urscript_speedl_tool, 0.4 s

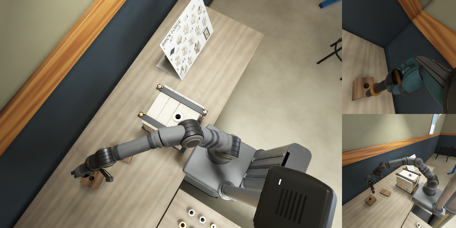R -361 948 7, -19 98 -4, -94 -19 -30, 41, tips 13 12 105, 17 65 105, 3 65 106. Base. Camera 1243, 0 96 27, 100 0 0

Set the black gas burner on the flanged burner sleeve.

speedl(in_tool([-0.055, -0.188, -0.125, -0.03, 0.00, 0.03]), a=5)
rq_move(173)
set_thumb([0.000, 0.000, 0.000])
set_index([0.000, 0.000, 0.000])
set_middle([0.000, 0.000, 0.000])
set_base([0.000, 0.000, 0.000])
